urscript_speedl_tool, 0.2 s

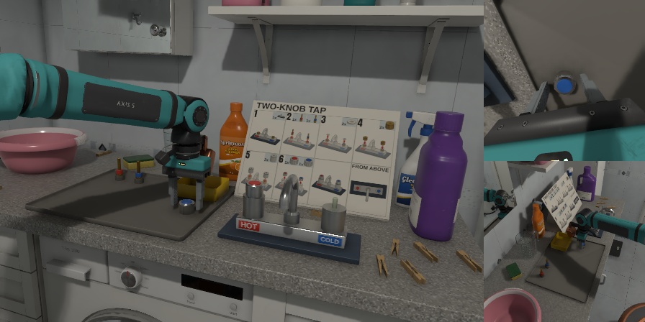R -125 351 877, 0 100 0, -95 0 33, 60. Camera 381, 1 26 97, 100 -4 0

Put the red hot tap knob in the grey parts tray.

speedl(in_tool([0.003, -0.013, -0.158, 0.00, 0.00, 0.00]), a=5)
rq_move(116)
